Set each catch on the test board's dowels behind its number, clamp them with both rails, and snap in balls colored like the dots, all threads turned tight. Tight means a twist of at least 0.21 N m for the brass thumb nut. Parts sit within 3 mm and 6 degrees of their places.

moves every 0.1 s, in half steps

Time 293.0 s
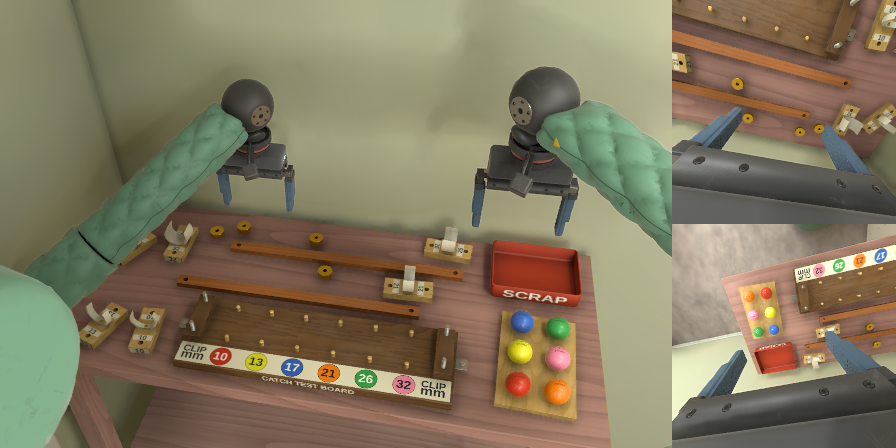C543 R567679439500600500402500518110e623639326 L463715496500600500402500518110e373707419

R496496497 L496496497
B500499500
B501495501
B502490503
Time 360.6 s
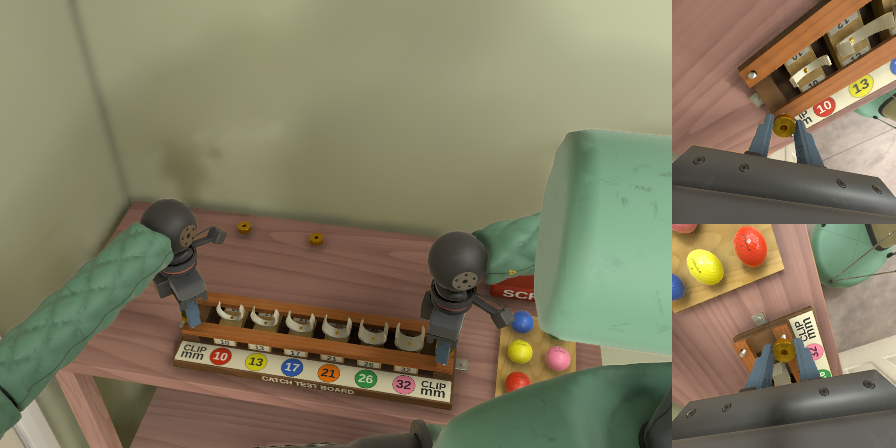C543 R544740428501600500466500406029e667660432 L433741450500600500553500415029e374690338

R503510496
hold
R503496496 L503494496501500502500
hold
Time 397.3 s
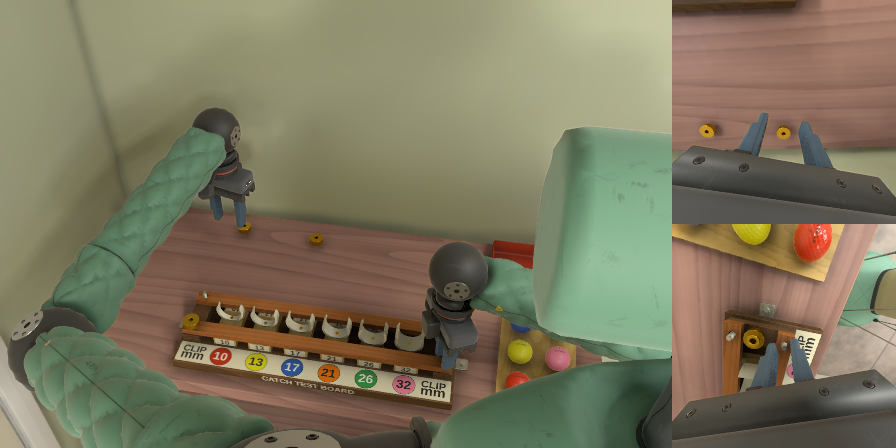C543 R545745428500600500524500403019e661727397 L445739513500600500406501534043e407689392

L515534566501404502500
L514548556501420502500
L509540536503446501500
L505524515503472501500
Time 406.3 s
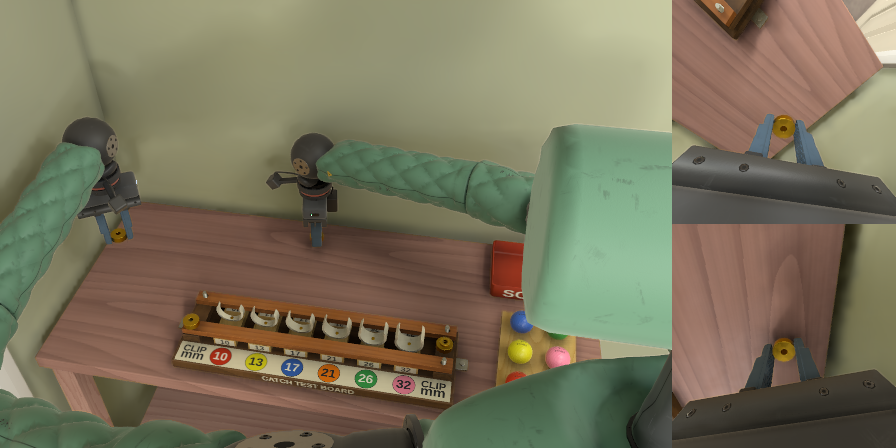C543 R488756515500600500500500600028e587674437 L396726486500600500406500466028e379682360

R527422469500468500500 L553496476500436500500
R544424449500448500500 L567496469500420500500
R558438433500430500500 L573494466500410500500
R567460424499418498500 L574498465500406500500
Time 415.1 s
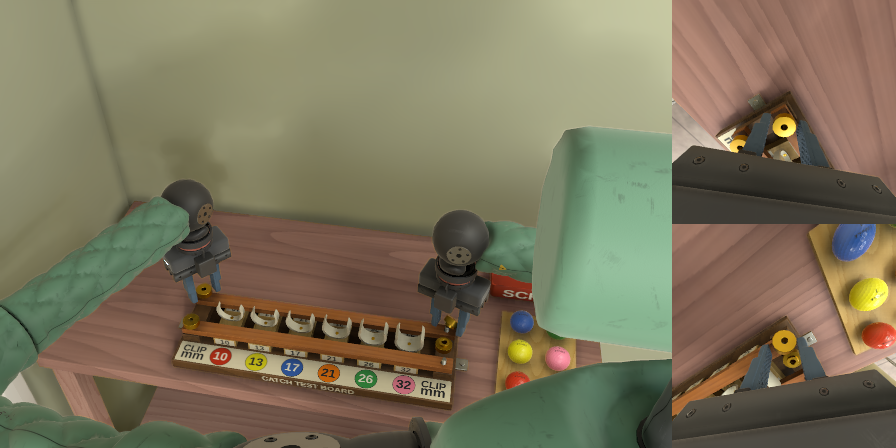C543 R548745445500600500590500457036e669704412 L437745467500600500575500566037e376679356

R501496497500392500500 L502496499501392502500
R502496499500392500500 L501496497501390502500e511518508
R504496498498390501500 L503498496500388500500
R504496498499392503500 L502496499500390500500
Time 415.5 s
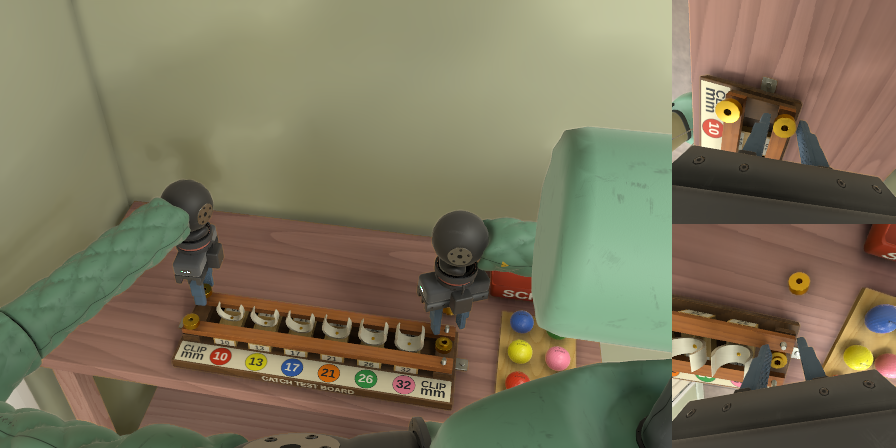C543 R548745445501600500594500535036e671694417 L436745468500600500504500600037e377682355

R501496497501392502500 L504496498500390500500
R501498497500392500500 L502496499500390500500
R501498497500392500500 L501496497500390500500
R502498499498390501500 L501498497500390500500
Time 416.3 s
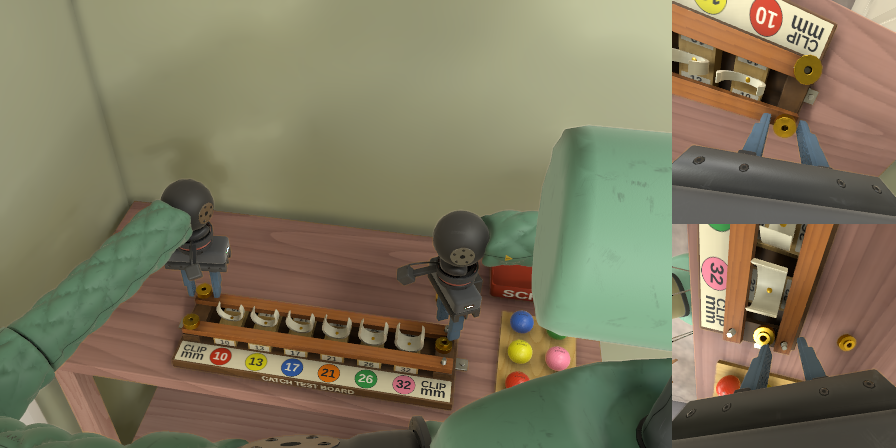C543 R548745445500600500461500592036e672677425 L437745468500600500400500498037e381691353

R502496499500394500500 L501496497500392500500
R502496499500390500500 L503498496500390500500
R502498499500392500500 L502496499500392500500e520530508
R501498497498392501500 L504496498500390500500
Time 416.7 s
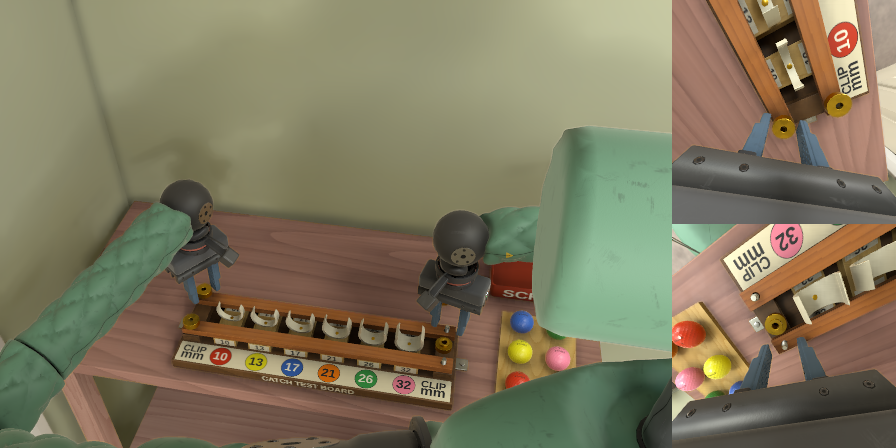C543 R548745445500600500407500536036e672670427 L437745467500600500432500426037e383697352

R503498496498394501500 L502496499501392502500
R502496499500392500500 L503498496500390500500
R502496499500390500500e487466515 L501496497500388500500
R501496497500390500500 L503496496500390500500
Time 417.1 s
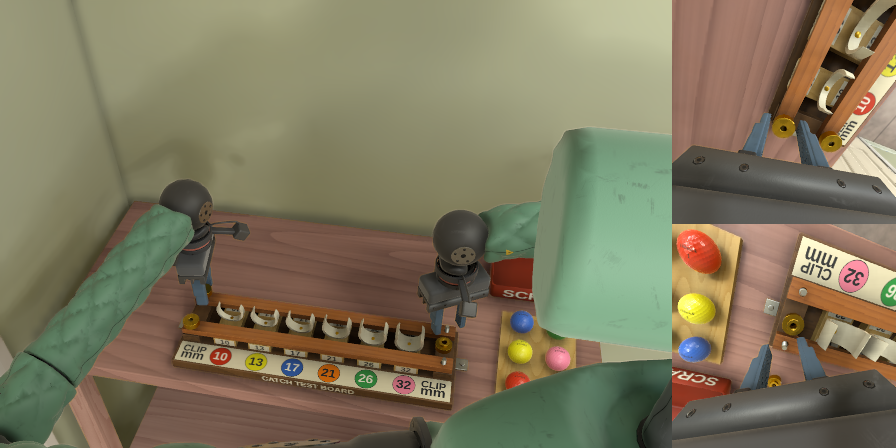C543 R548745445500600500409500458036e671663430 L436745468501600500507500400037e387704351

R503498496500400500482 L502496499501400502482e531536509
R503498496500440500500 L504498498501438502500
R502496499501490502500 L502496499500488500500
R502498499500544500500 L503498496500544500500
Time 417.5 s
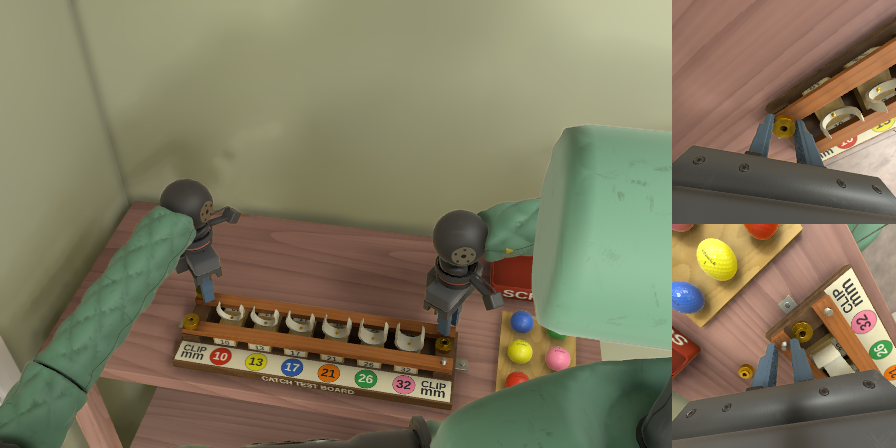C543 R548745445500600500436500424018e670659431 L437745468500600500550500413028e390709351

R502498499500584500500 L503498496500586500500
R501498497500604500500 L503498496500606500500
R503498496500610500500 L503498496500612500500e482462518
R502498499500612500500 L501498497500614500500
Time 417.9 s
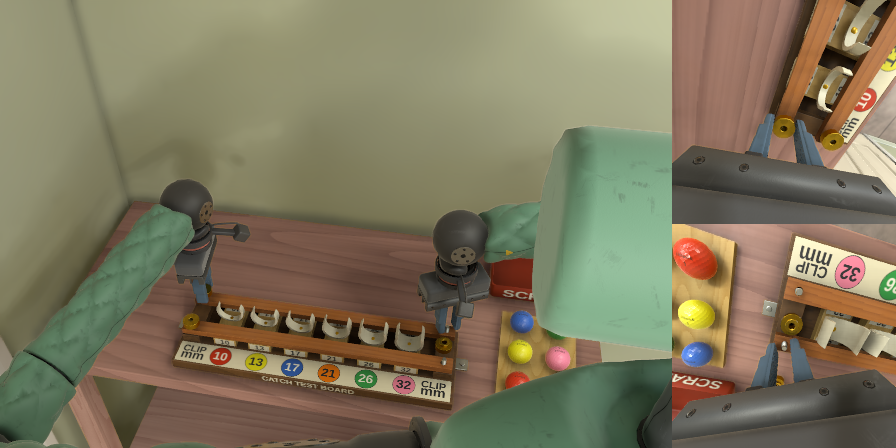C543 R548745445500600500401500484018e671665429 L437745468500600500481500402028e386701352

R502498499500612500500 L501498497500612500500
R501498497500612500500e498532492 L501498497500612500500
R503498496500614500500 L502498499500614500500
R504498498502614499500 L502498499500614500500
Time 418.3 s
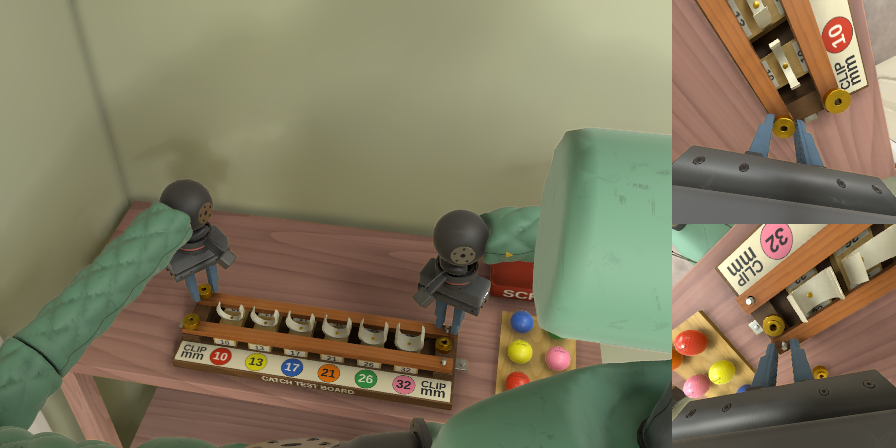C543 R548745445500600499415500553018e672672427 L436745467500600500421500439028e382695353

R502498499502614499500 L502498499500614500500
R502498499500612500500 L504498498500612500500
R501498497500612500500 L504498498500612500500
R503500496500614500500 L504498498500614500500e497478517
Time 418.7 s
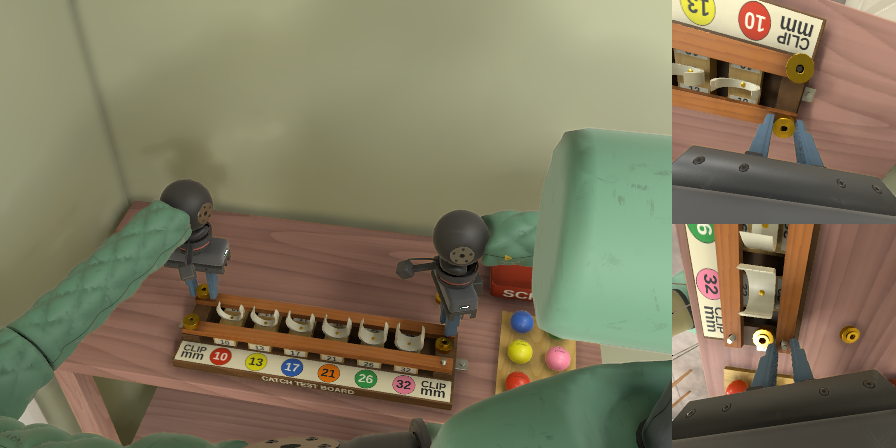C543 R548745445500600499494501600018e672681423 L436745467500600499404500529028e380689354

R502498499502612499500 L504498498500612500500
R504498498502614499500 L504498498500616500500
R503498496500610500500 L504498498500612500500
R501498497500610500500 L505498497500610500500
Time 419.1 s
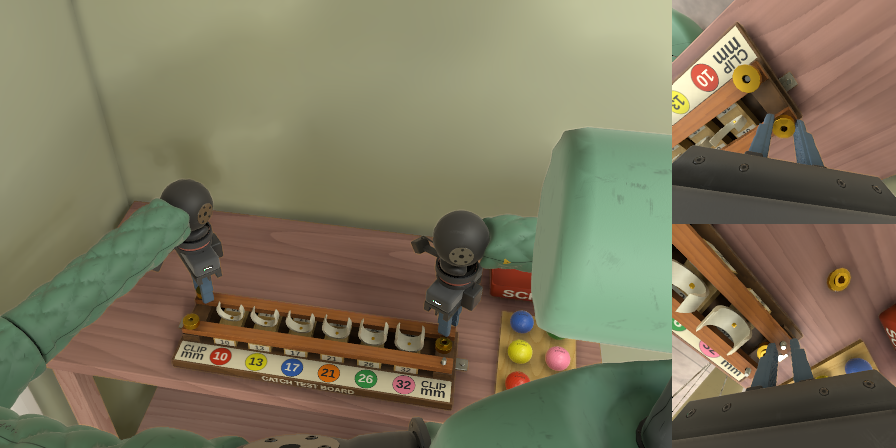C543 R548745445500600499569500572018e672689419 L436745468500600500456500590028e378684355

R501498497500614500500 L505498497499614498500
R501498497502614499500e486540485 L505498497499616498500
R502498499502614499500 L505498497500614500500
R502496499500616500500 L505498497500614500500
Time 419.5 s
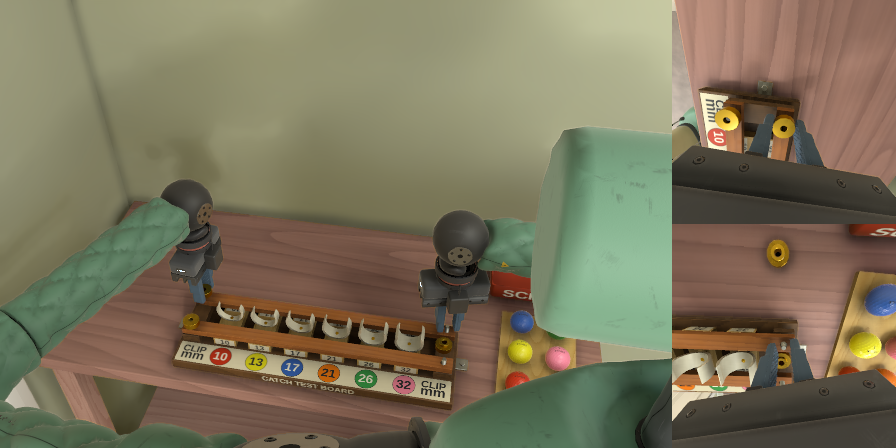C543 R548745445500600500600500496018e671698415 L436745468500600500538500593028e377681356

R504498498500614500500 L505498497499614498500
R503498496500610500500 L504498496499612498500e502484517
R501498497502612499500 L504498496500614500500
R501498497500614500500 L504498496500614500500
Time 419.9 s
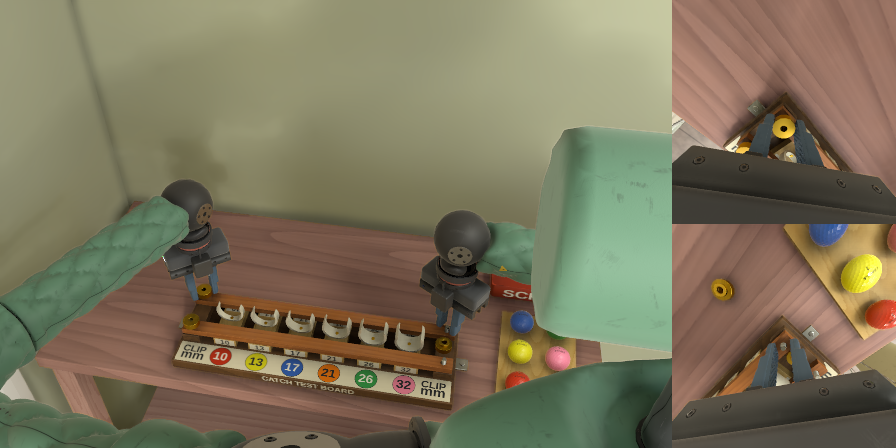C543 R548745445500600500564500423018e668709409 L436745468500600500594500534028e376676357

R502498499500606500500 L504498496500606500500
R504498498499566498500 L504498496500566500500
hold
L504498496498504501500
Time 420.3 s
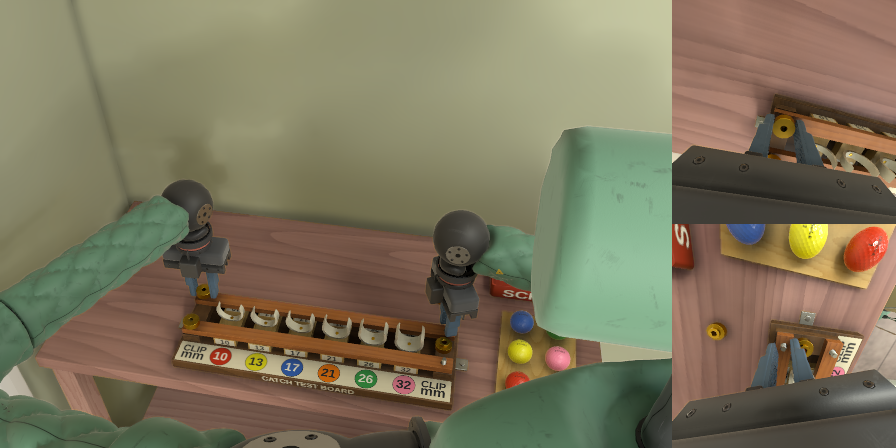C543 R548745445500600499519499402018e665716405 L436745468500600500599500484028e375675357

R502498499
hold
R502498499503500501518 L504498494500498500510
R501496497503498501500 L504498494500496500509
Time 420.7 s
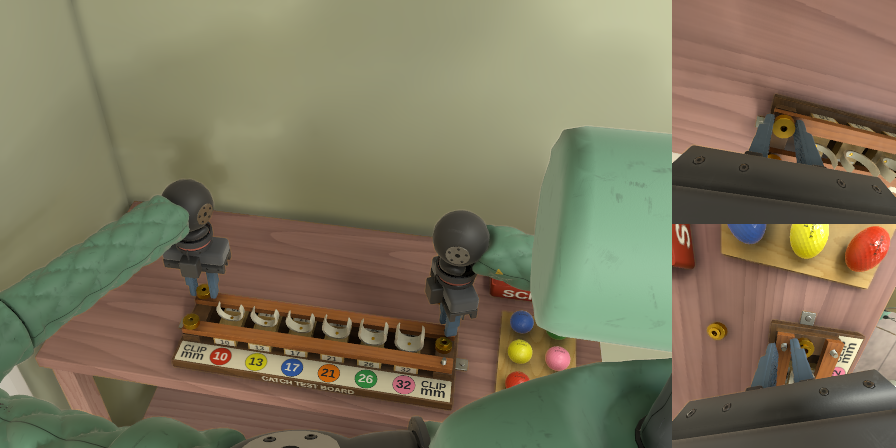C543 R548745445500600500519500402018e665716405 L436745468500600500599500483028e375675357

R501496497500488500500 L504498494500486500500
R501496497500452500500 L502494499500450500500
R502498499500416500500 L500496500500416500500
R504498498500396500500 L502498499500396500500
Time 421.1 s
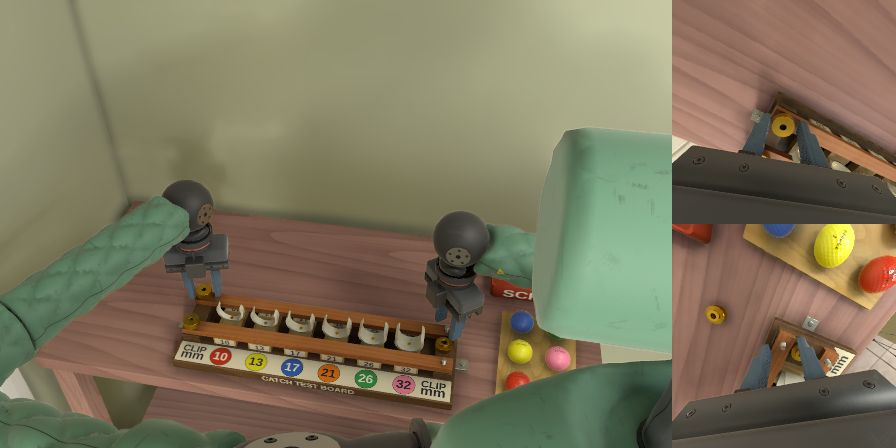C543 R548745445500600500550500414036e667711408 L437746468500600500598500517037e376676357

R504498498500390500500 L502496499500390500500
R501498497498388501500 L501496497500388500500e512518510
R501496497498388501500 L503496496500386500500
R504496498500388500500 L504496498500388500500
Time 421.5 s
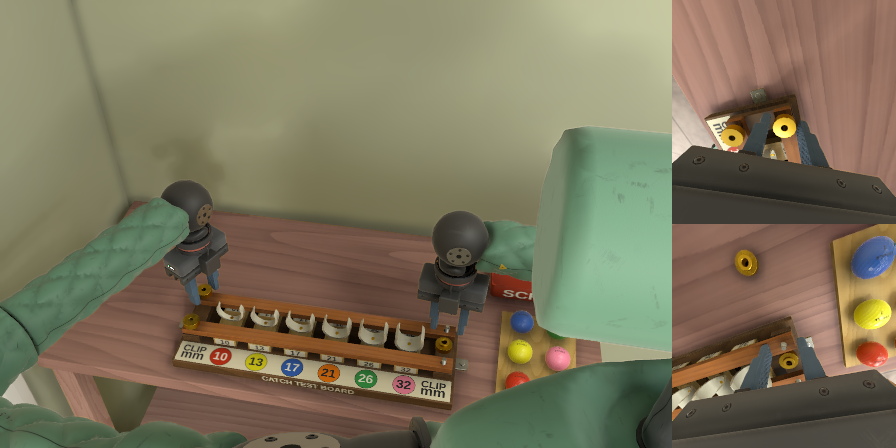C543 R548745445500600499598499479036e670701414 L436746468500600500553500585037e376679356

R504498498501390502500 L504496498500390500500
R502498499499390503500 L501498497498388501500
R501496497500386500500 L502496499500386500500
R501496497500388500500 L502496499501388502500
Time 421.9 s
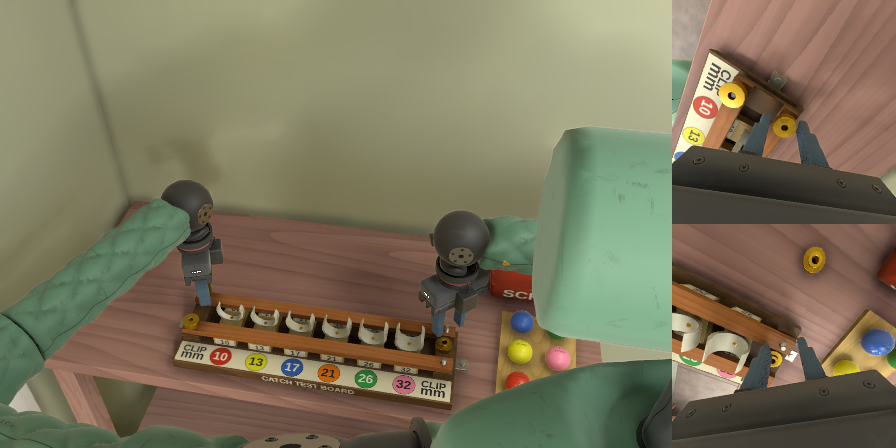C543 R548745445500600500588500548036e672691419 L437746468500600500484501599037e378684355

R501498497500388500500 L501496497501386502500e513522509
R502498499498386501500 L503498496500386500500
R502496499498386501500e495456522 L504496498500386500500
R504496498501386502500 L502496499500386500500
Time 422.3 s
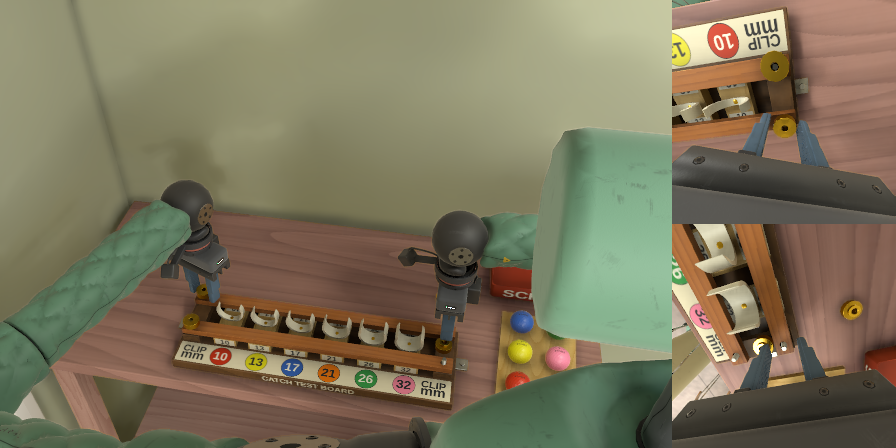C543 R548745445501600499512500599036e672682423 L437746468500600500410500545037e379688354

R503496496501388502500 L501496497500388500500
R503498496500388500500 L501496497500386500500
R502496499500386500500 L503496496500386500500
R502498499498388501500 L502498499500388500500e520530508
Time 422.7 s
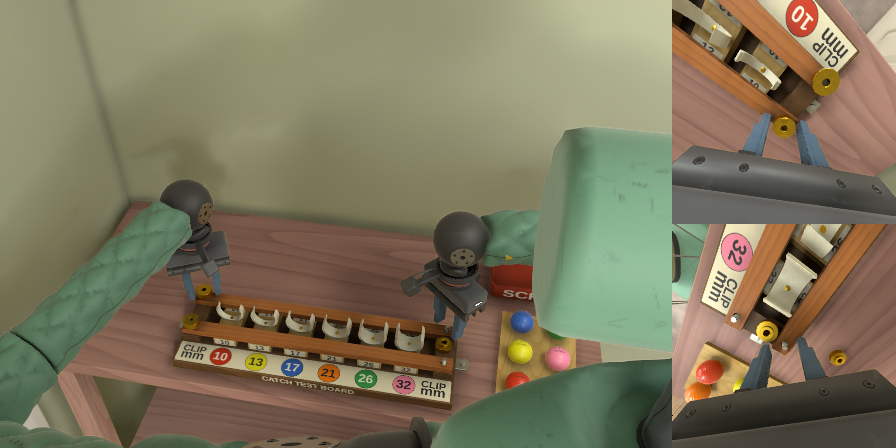C543 R548745445500600500444500583036e672674426 L436745468500600500403500474037e382693353

R502498499498388501500 L502498499501386502500
R502496499500388500500 L502496499501386502500
R501496497500384500500 L503496496500386500500
R501496497500388500500 L503496496500388500500
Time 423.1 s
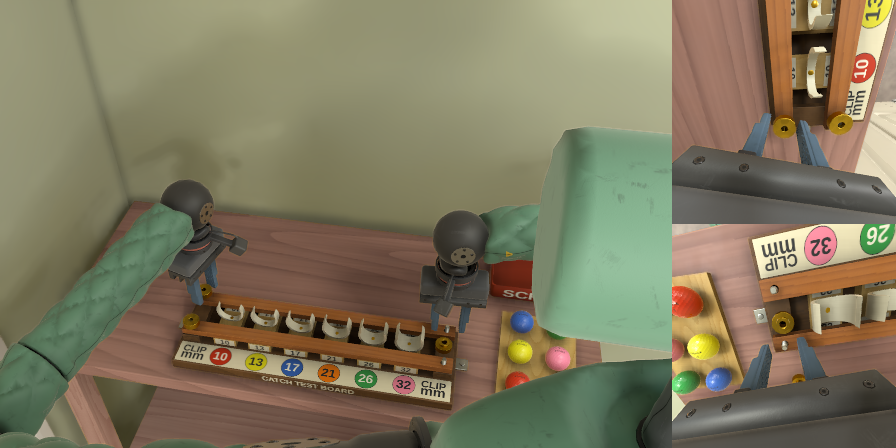C543 R548745445500600500400500503036e671667429 L437746468500600500464500407037e385700352

R501498497500386500500e487466515 L501496497500386500500e528538506
R501496497500386500500 L502496499500386500500
R503498496498394501482 L502496499501394502482
R504498498498438501500 L504498498501436502500
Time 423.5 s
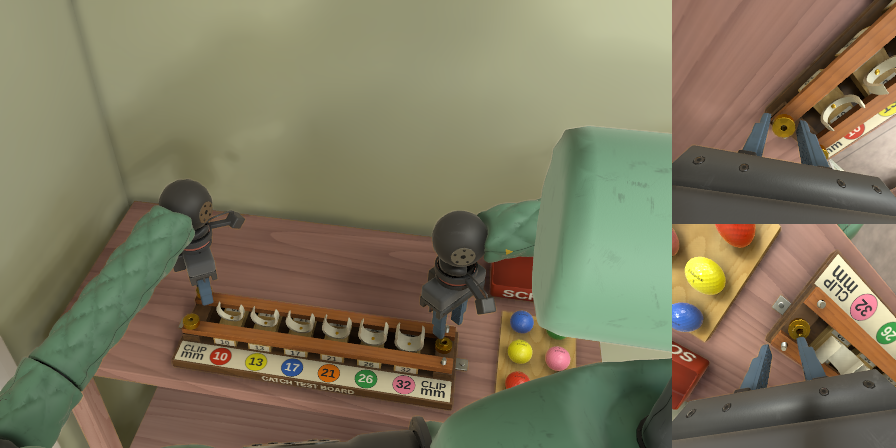C543 R548745445500600499430500429036e670659431 L436746468500600500544500410037e389708351

R503496501501490502500 L504496498500490500500
R503498496500544500500 L503496496500544500500
R503498496500584500500 L503496496500584500500e486470516
R502498499502606499500 L503496496500606500500
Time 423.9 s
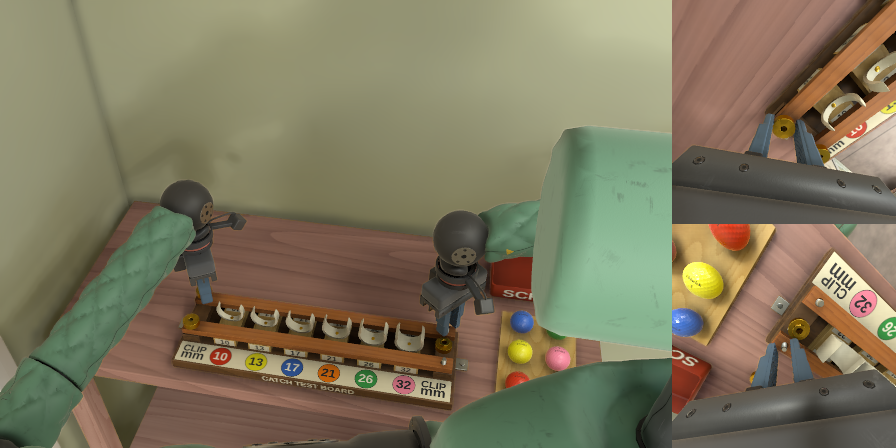C543 R548745445500600499415500447018e671661430 L437746468500600500523500403028e388705351

R501498497500612500500 L503496496500614500500
R501498497500612500500 L501496497500614500500
R504498498500612500500e498530492 L501496497500614500500
R502498499500612500500 L501496497500612500500
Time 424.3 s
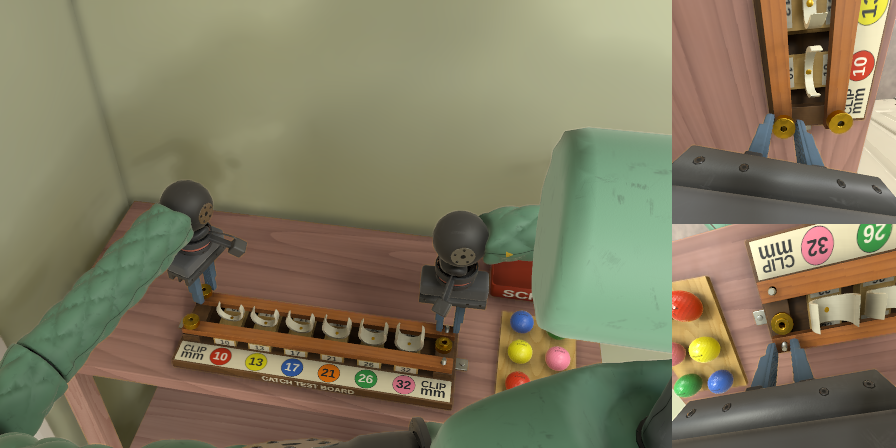C543 R548745445500600499404500527018e672668428 L437746468500600500443500418028e384698352

R502498499500614500500 L502496499500612500500
R503500496500612500500 L502496499500612500500
R501498497502610499500 L504496498500612500500e495476516
R502498499502614499500 L504496498500614500500
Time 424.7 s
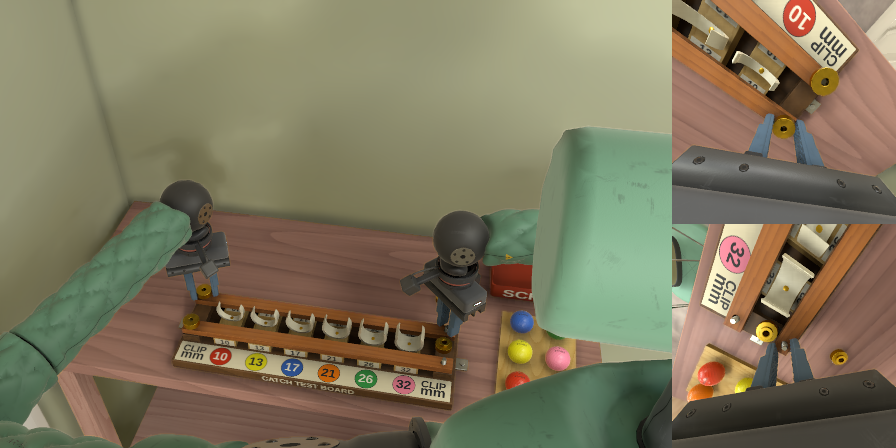C543 R548745445500600499446500584018e672676425 L436746467500600500403500476028e381691353

R502498499500616500500 L504496498500616500500
R503498496500612500500 L504496498500614500500
R503496496500614500500 L504496498500614500500
R502498499500614500500 L504496498502614499500
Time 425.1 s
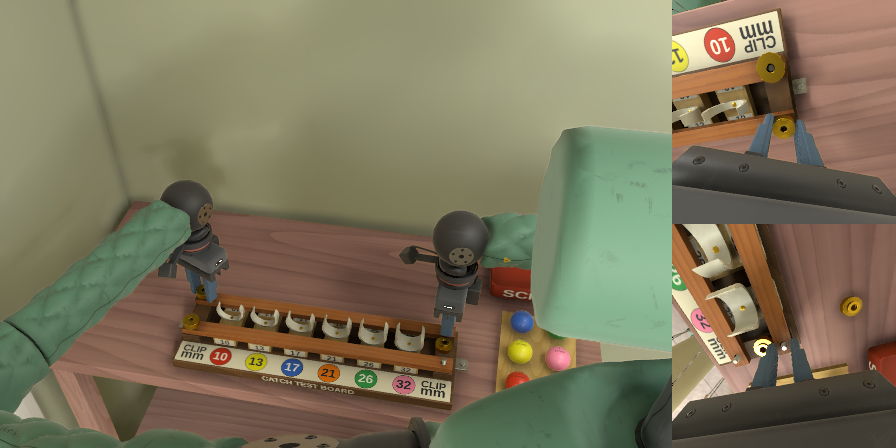C543 R548745445500600499538501593018e672685421 L436746468500600500425500566028e379686355

R502498499502610499500 L504496498500612500500
R501498497502612499500 L505496497500612500500e500482518
R503498496500614500500e488540486 L505496497500614500500
R503498496500612500500 L505496497500612500500
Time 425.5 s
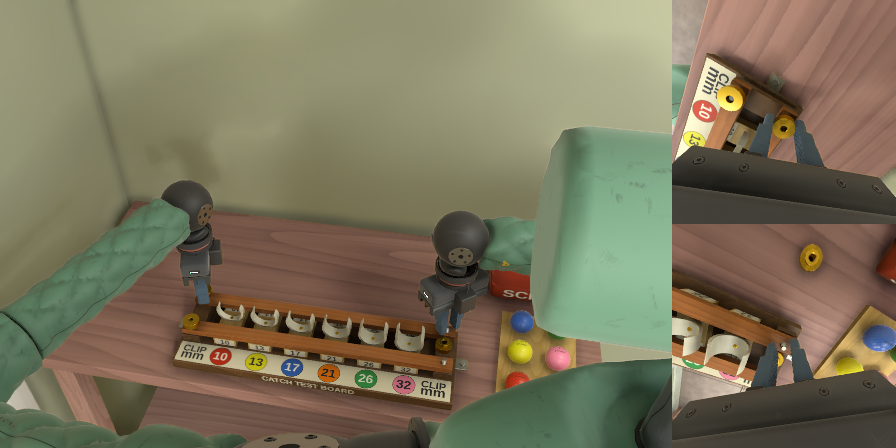C543 R548745445500600500590500544018e672694417 L436746468500600500487500599028e377681356

R502498499500612500500 L505496497499612498500
R501498497500612500500 L505496497499612498500
R502498499502612499500 L504496496500614500500
R503498496501612497500 L503496496500614500500
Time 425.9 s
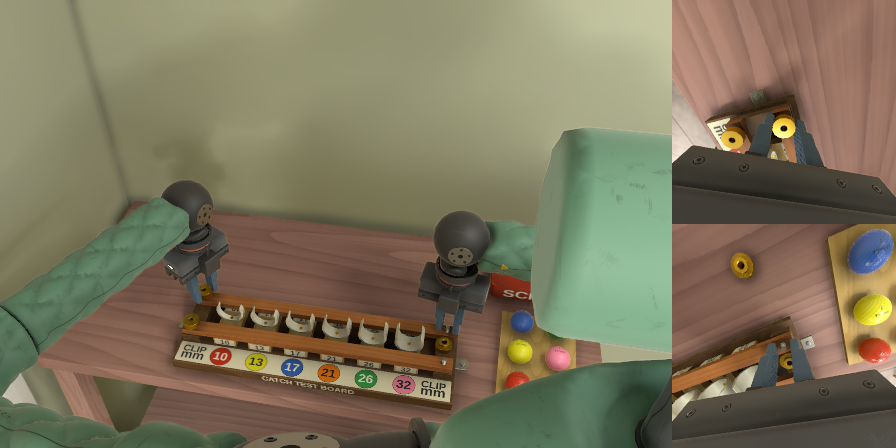C543 R548745445500600499593500464018e670703412 L436746468500600500564500577028e376678356

R501498497499616498500 L504496496500614500500
R501498497500614500500 L504496496500612500500
R502498499502606499500 L503496496500606500500e504488516
R504498498502568499500 L503496496500570500500
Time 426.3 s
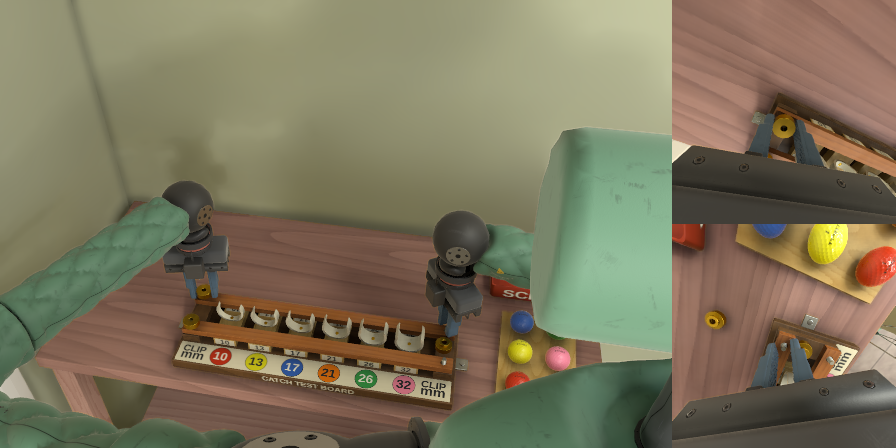C543 R548745445500600500527499404018e666715406 L436746468500600500600500494028e375675357

R504498498500524500500
hold
hold
R501496497500496500518 L503496496500496500510
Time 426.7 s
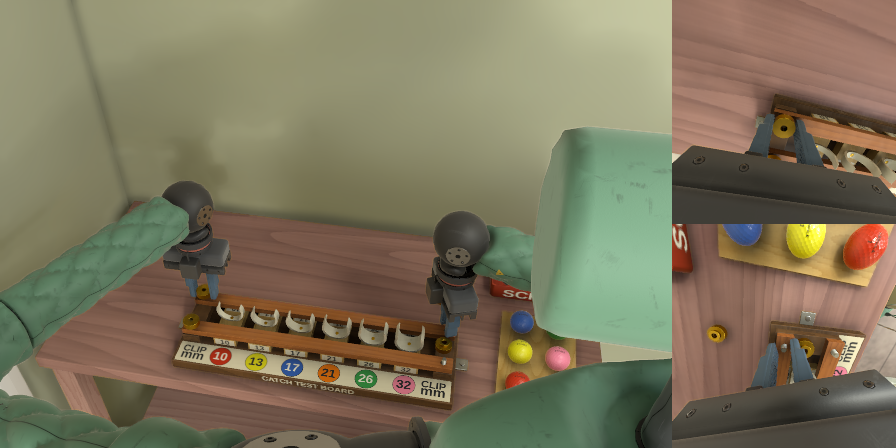C543 R549746445500600499516499401018e665716405 L436746468500600500599500483028e375674357

R501496497500486500500 L503496496500486500509
R501496497501452502500 L503496496500452500500
R502498499501416502500 L504496498500416500500
R502498499500394500500 L502496499500394500500
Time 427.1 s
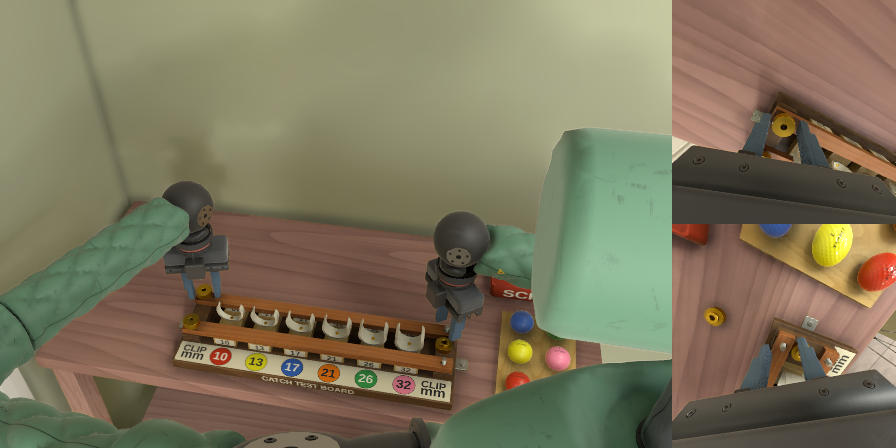C543 R548745445500600500540500408036e667711408 L436746467500600500600500508037e376676357

R502498499500390500500 L502498499500390500500
R501498497500390500500 L502496499500390500500
R503496496501386502500 L503496496500386500500e513522509
R504496498499388503500 L501496497500388500500
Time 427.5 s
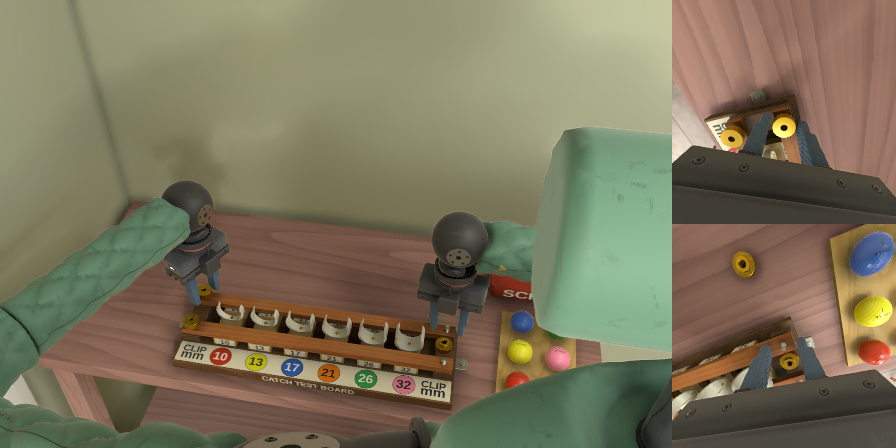C543 R548746445500600500597500476036e670701414 L436746468500600500555500584037e377680356

R504496498498386501500 L504496498500386500500
R501498497500386500500 L504498498500386500500
R502496499500386500500 L502496499500386500500e513522509
R502496499500388500500 L501496497500388500500
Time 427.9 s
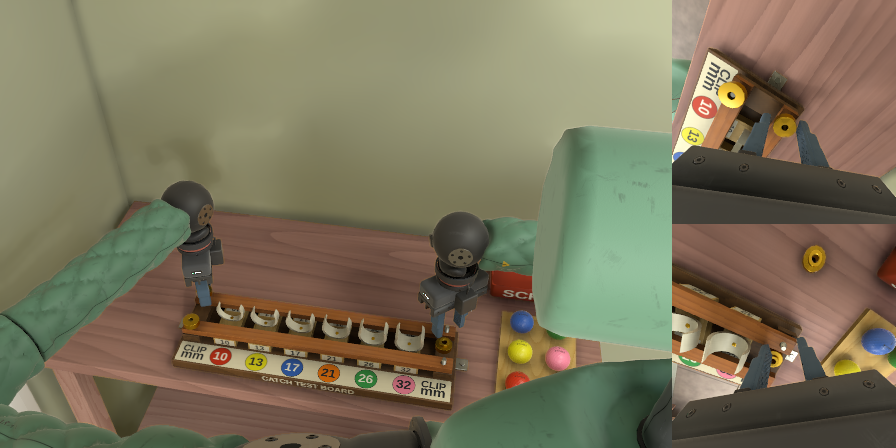C543 R548746445501600500582500557036e672691419 L437746468500600500474500596037e378683355

R502496499501388502500 L501496497501388502500
R501498497499388503500 L501498497500388500500
R501498497498388501500e495458522 L504496498500388500500
R502496499500386500500 L504496498500386500500
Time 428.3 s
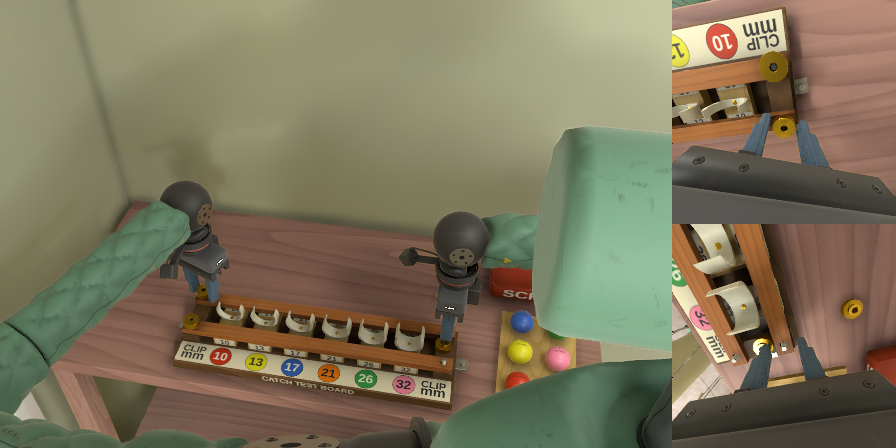C543 R548746445500600500513500599036e672682423 L437746468500600500411500545037e379688354

R504496498500388500500 L502496499500386500500e518526509
R503498496500386500500 L501496497500386500500
R503498496500388500500 L501496497500390500500
R501496497498388501500 L503498496500388500500
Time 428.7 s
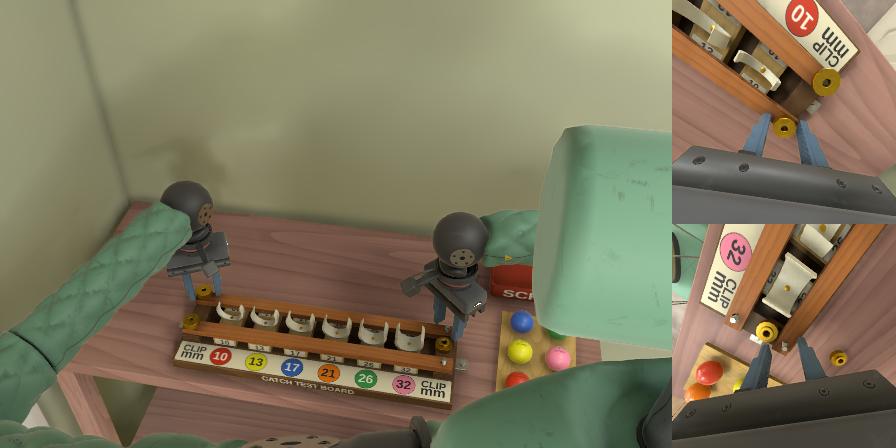C543 R548746445501600500436500577036e672673426 L436746468500600500406500465037e381693353

R502496499498386501500 L504496498500386500500
R502498499501388502500 L502496499500388500500e522532509
R501498497501386502500 L502496499498386501500
R501496497500386500500 L502496499501386502500
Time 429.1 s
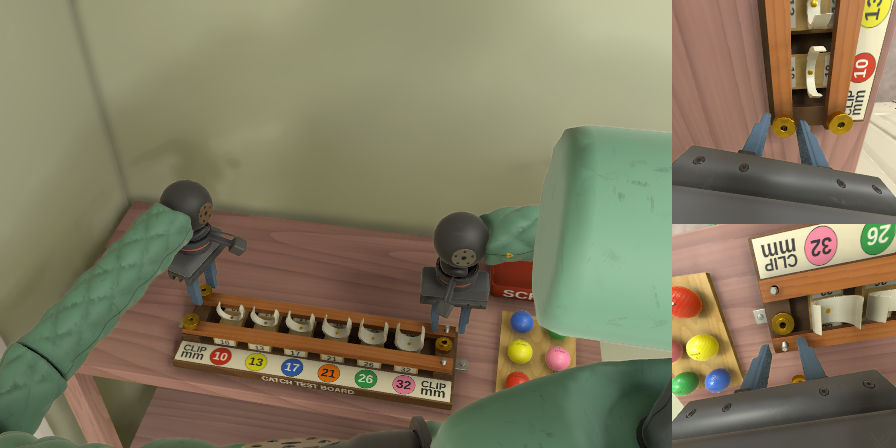C543 R548746445500600500401500514036e671666429 L436746468500600500454500411037e385699352

R502496499500388500500 L503498496501388502500
R502496499500388500500 L501496497500386500500e528538506
R503498496500394500482 L504496498500394500482
R503498496500438500500 L502496499501438502500
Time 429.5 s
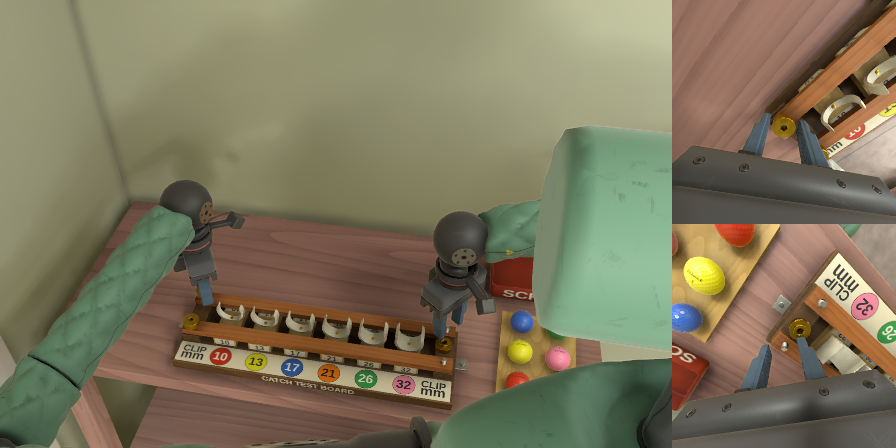C543 R548746445500600500429500430036e670659431 L436746468500600500543500410037e389706351

R502496499500488500500 L503498496500488500500
R502496499500542500500 L503496496500544500500
R503498496500584500500e496520497 L503496496500586500500
R503498496500604500500 L503496496500606500500
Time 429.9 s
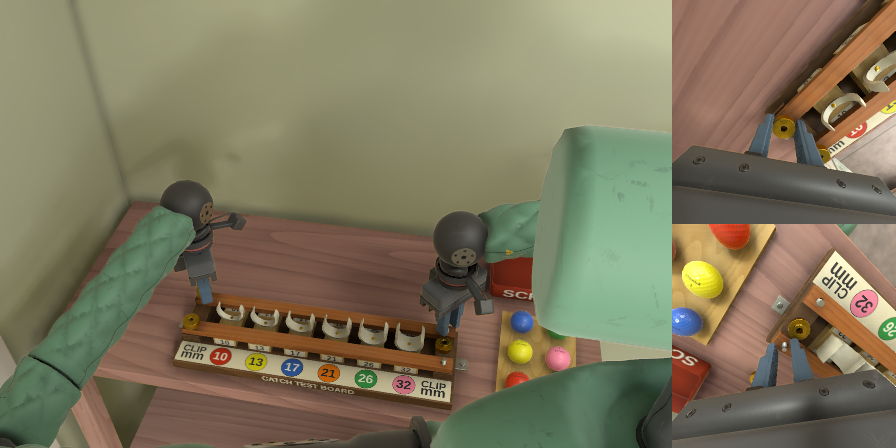C543 R548745445500600500415500447018e670661430 L437746468500600500522500403029e388705351

R502498499500612500500 L501496497500612500500
R502500499500614500500 L501496497500614500500
R502498499500612500500 L501496497500614500500e488468517
R501498497500614500500 L501496497500616500500
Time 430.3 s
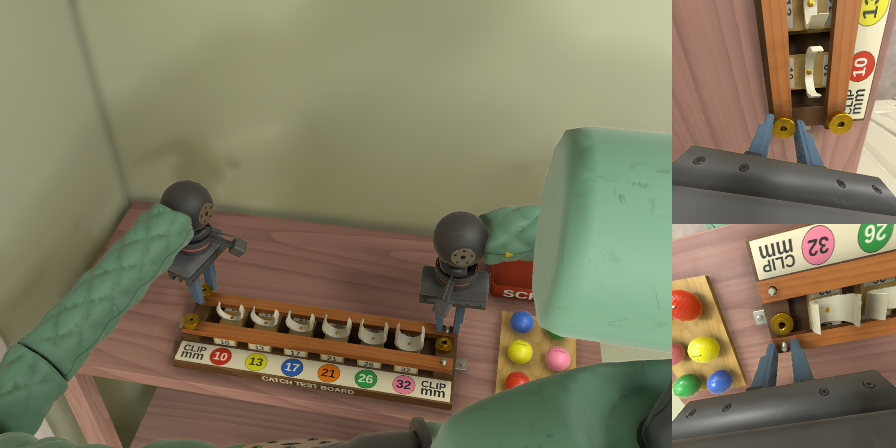C543 R548746445500600499404500527018e671668428 L437746468500600500443500418029e383697352

R501498497500614500500 L502496499500614500500
R501498497500614500500 L502496499500614500500
R504498498500612500500 L502498499500612500500
R504498498502610499500 L502498499500612500500
